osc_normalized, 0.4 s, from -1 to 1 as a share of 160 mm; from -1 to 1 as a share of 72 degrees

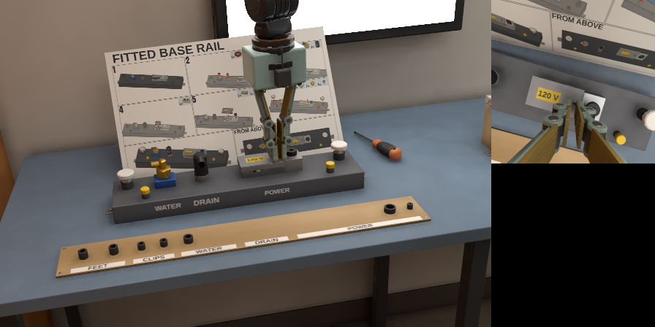R 363 -804 100, 0 0 -100, -99 -14 0, 7. Base. Camera 604 395 677, -12 -89 -45, -98 17 -6

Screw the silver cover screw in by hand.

[0.005, -0.004, -0.001, 0.000, 0.001, -0.110, 1.00, 0.000, 0.000, 0.000]
